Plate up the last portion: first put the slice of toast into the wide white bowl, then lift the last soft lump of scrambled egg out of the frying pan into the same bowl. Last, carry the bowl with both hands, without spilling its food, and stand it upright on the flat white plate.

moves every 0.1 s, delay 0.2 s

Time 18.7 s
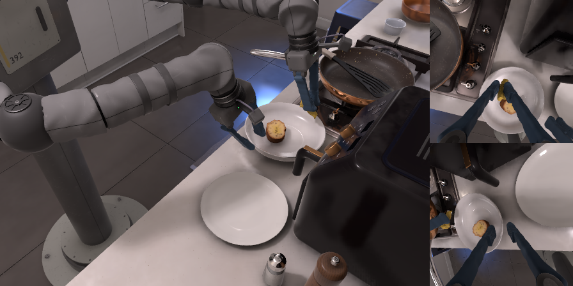C546 R521659403540591513437538432027e420603358 L558654425525596484446500416010e484604496

L493540493
L497530497
L499522499500500500524
L500513500
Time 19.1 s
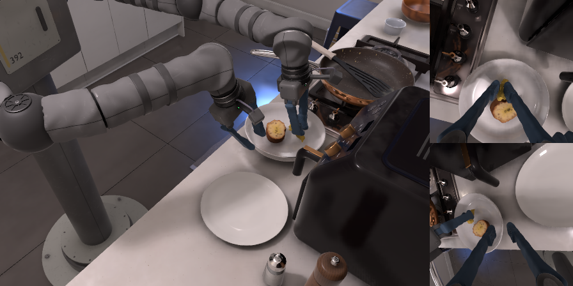C546 R521659403540591513437538432027e420603358 L553670421520597487447500415010e482610489

hold
hold
hold
hold
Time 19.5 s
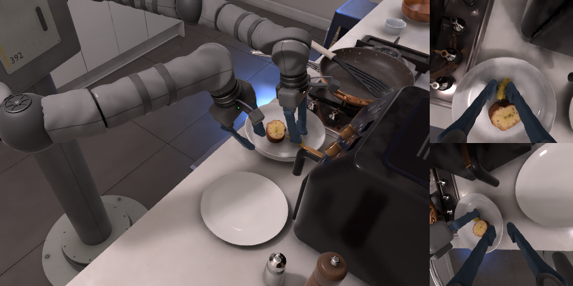C546 R521659403540591513437538432027e420603358 L553674420520597488447500415033e481613488

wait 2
L498491502
L496480504499500500500
L494465511496499503500
L493457520492498507493
L496461536488496511500
